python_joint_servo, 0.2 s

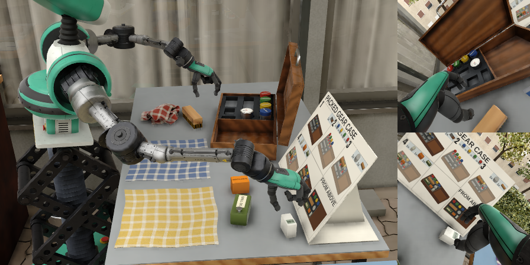R joints 39 68 -3 48 82 -58 -37, 511 -713 921, 16 -2 -99, 98 -12 16, 47, tips 15 16 125, 24 78 126, 7 78 126, -10 40 66, -22 39 59. L joints 89 36 -82 108 48 -71 60, 545 23 952, 8 -2 -100, -96 27 -8, 57, tips 15 -11 124, 24 -82 125, 7 -83 126, -10 -40 66, -21 -39 60. Torso joints 234. Base. Camera -50 -1663 1702, 28 84 -46, 94 -33 -3
right.servo_j([0.676, 1.182, -0.053, 0.834, 1.422, -1.015, -0.638])
right.gripper.move(0.047)
right.move_thumb(0.015, 0.016, 0.125)
right.move_index(0.024, 0.078, 0.126)
right.move_middle(0.007, 0.078, 0.126)
right.move_ring(-0.010, 0.040, 0.066)
right.move_little(-0.022, 0.039, 0.059)
left.servo_j([1.549, 0.634, -1.437, 1.889, 0.842, -1.246, 1.051])
left.gripper.move(0.057)
left.move_thumb(0.015, -0.011, 0.124)
left.move_index(0.024, -0.082, 0.125)
left.move_middle(0.007, -0.083, 0.126)
left.move_ring(-0.010, -0.040, 0.066)
left.move_little(-0.021, -0.039, 0.060)
torso.move(0.234)
base.move(0.000, 0.000, 0.000)

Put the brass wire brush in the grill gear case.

right.servo_j([0.675, 1.183, -0.053, 0.835, 1.422, -1.015, -0.637])
right.move_index(0.024, 0.077, 0.126)
right.move_ring(-0.010, 0.040, 0.065)
right.move_little(-0.021, 0.039, 0.059)
left.servo_j([1.543, 0.648, -1.441, 1.967, 0.786, -1.382, 1.217])
left.move_thumb(0.015, -0.010, 0.124)
left.move_index(0.024, -0.083, 0.125)
